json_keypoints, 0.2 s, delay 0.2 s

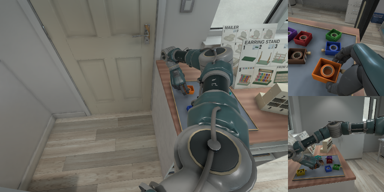R 261 -630 894, -40 -30 -87, -61 80 0, 43, tips 15 18 124, 23 76 125, 6 76 125, -9 41 58, -21 39 53. Base. Head -50 48. Camera 104 -67 1421, 43 -51 -74, -77 -64 0
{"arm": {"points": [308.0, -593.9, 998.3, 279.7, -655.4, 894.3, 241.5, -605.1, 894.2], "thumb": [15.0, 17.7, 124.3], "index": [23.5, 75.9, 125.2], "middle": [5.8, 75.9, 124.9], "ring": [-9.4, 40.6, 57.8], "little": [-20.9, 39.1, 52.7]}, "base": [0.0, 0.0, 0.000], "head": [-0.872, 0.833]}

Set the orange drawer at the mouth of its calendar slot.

{"arm": {"points": [202.6, -615.4, 1000.1, 183.2, -676.7, 896.0, 146.2, -645.8, 895.9], "thumb": [16.3, 39.4, 120.0], "index": [22.6, 64.8, 123.3], "middle": [5.5, 64.9, 122.1], "ring": [-10.4, 41.6, 56.8], "little": [-20.9, 40.1, 51.7]}}
